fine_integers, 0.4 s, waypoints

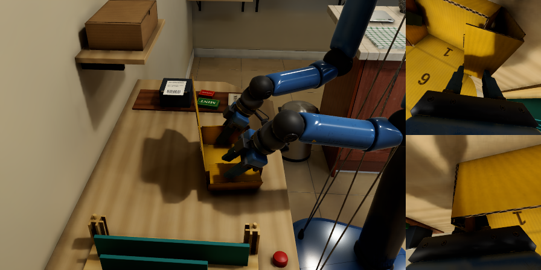R 559 -100 28, 54 -7 -84, 10 100 -2, 14. L 583 135 98, 54 -34 -77, 8 93 -36, 43. Base. Camera 771 906 755, -12 -81 -57, -99 15 0
55923,-9960,2790,1185,25688,-622,1425,58288,13491,9756,-333,25168,-4955,4329,0,0,0

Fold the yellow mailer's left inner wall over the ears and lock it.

56045,-9805,2052,1215,25518,-809,1166,58078,11665,6489,200,25450,-3430,3493,6,11,3
